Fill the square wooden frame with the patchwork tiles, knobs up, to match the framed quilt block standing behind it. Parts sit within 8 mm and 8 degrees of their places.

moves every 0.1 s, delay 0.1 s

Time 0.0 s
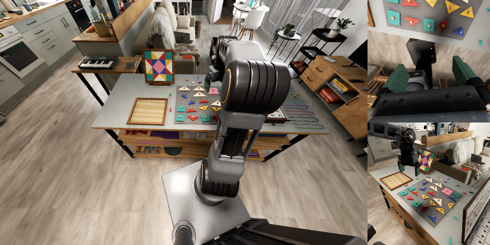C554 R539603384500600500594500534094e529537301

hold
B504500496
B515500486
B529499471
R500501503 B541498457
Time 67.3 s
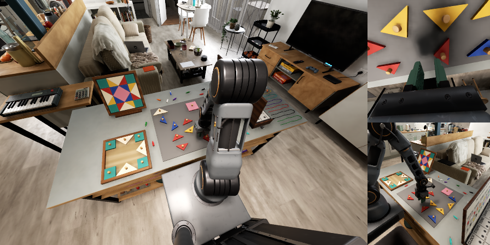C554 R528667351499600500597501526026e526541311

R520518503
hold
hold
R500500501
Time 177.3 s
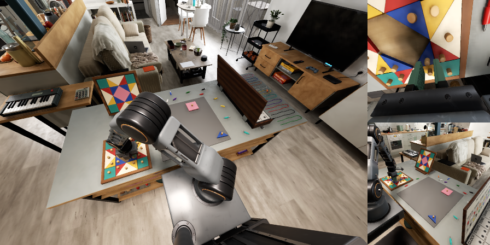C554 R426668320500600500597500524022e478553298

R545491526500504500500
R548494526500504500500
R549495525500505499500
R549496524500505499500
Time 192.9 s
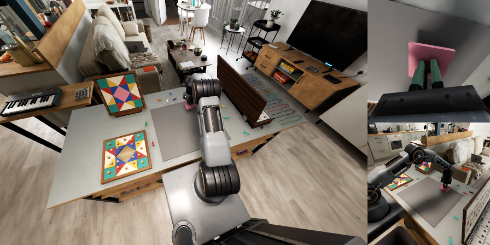C554 R507666418500600501573499568012e518576346

R462495464499492500500
R461495464499492500500
R460495463500492501500
R461496463500492501500
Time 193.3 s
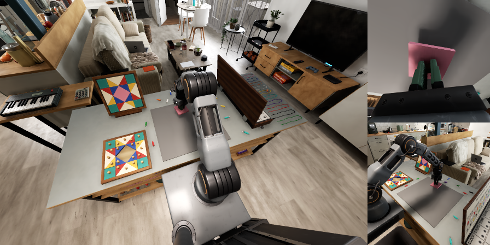C554 R488663400500600501563499578012e508562335

R461496464499492500500
R461497464499492500500
R461498463500492500500
R461498464500492500500
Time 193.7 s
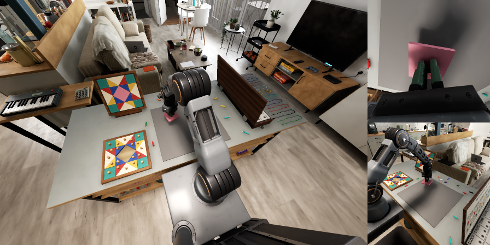C554 R473662386500600500554500584012e502558329

R461499464499492500500
R461500463499492501500
R461500464500492501500
R462501464500492500500
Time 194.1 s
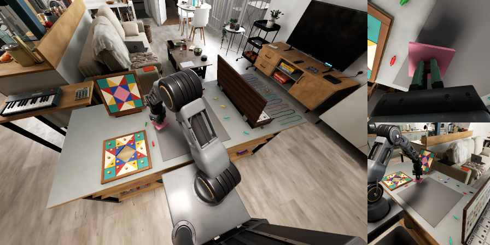C554 R456662369500600500543500590012e494555321

R461502464500492500500
R461503463499492500500
R461503463499492500500
R461504464500492501500
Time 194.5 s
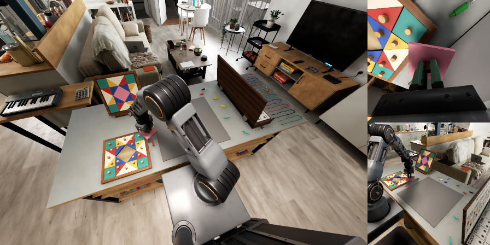C554 R439663353501600500532500595012e486555313

R462504464500492501500
R462504463500492500500
R461505464500492500500
R461506464499492501500
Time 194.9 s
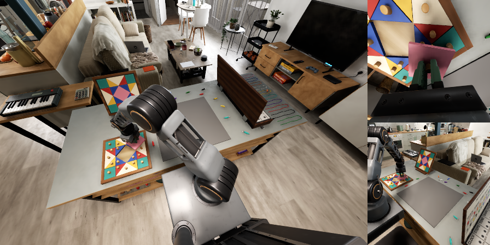C554 R419665335500600501518499598012e475559304

R468509470499493501500
R476512477500494500500
R487516488500496500500
R496518496
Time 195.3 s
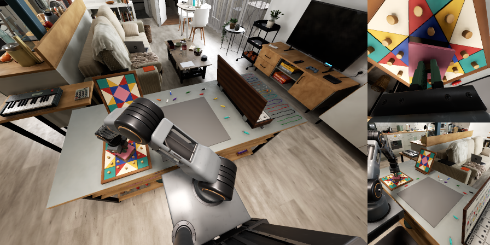C554 R409670325500600500510500600012e469563301

R500512500
hold
hold
hold
hold
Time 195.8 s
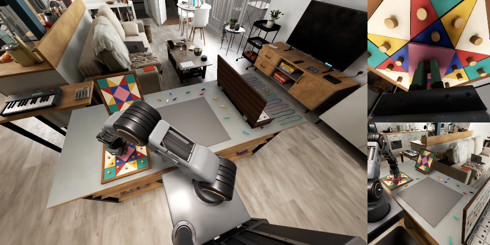C554 R409674325500600500509500600012e466566301

hold
R501500501
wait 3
R501500499
hold
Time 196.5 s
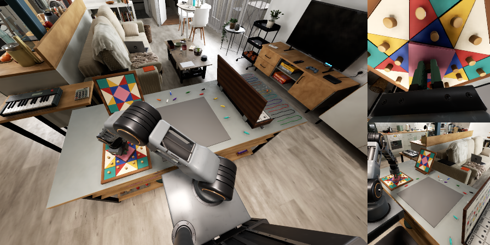C554 R409674325500600500509500600012e466566301

R501501499
R501502499
R501504499
R500504500
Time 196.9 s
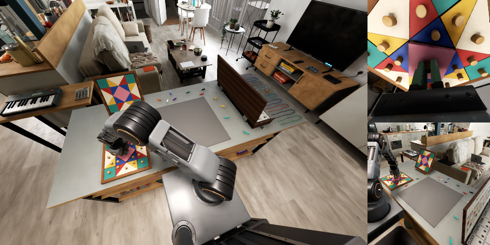C554 R409675324500600500509500600012e466567301

R500505500
R500505500
R500504500
hold
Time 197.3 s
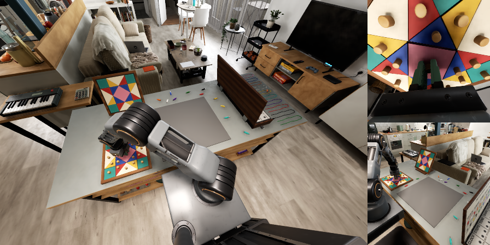C554 R409677324500600500509500600012e466568301

hold
R500500500
hold
hold
R500500500500500500510
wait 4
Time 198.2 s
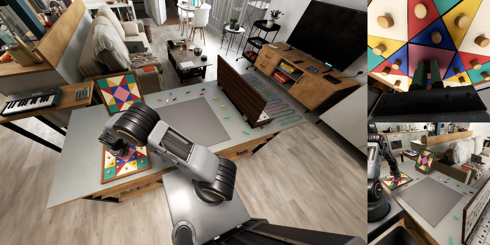C554 R409677324500600500509500600014e465568301

hold
hold
hold
R500488500
R503476501
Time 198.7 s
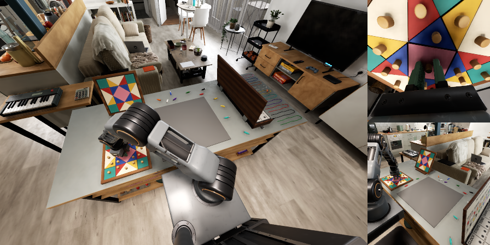C554 R409675324500600500509500600022e466567301

R514471503500503500500
R526472506500507500538
R537479509500508500500
R546486510500509500500
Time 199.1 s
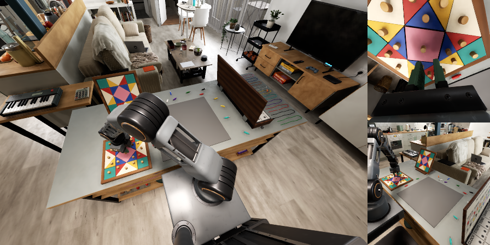C554 R417664326499600500516500599022e473559300

R549485511500510500500
R550481511500509500500
R550481511500509499500
R550482511500509499500
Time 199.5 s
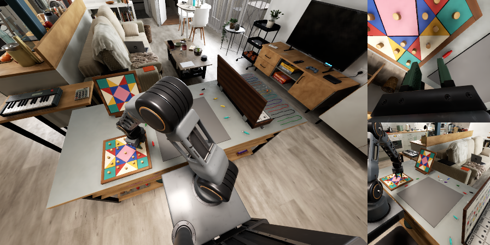C554 R441656331499600500531500595045e491545299

R550484512500509499500
R549486511500509499500
R541489510500509499500
R532492507500508500500
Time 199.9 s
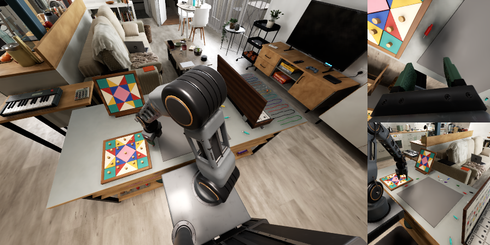C554 R462650336500600500544500590060e504538296

R517496504
R505499502
R500500501500500499500
hold
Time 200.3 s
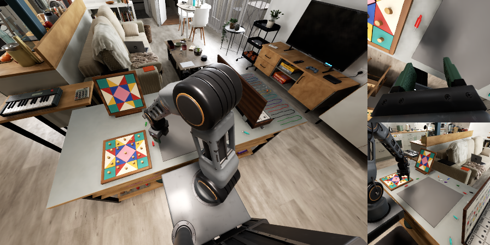C554 R466649337500600500547500588060e507537295

hold
hold
hold
hold
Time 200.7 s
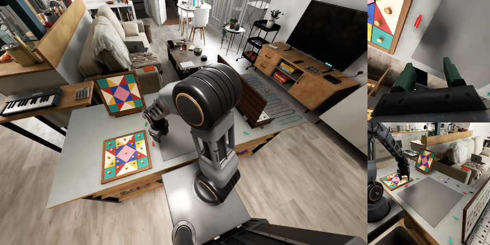C554 R466649337500600500547500588060e507537295

hold
hold
hold
hold
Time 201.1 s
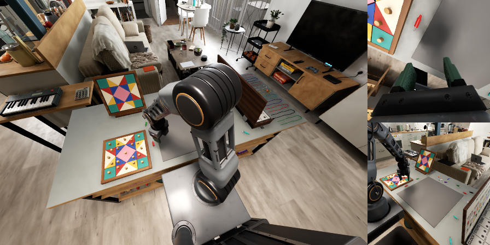C554 R466649337500600500547500588060e507537295

done
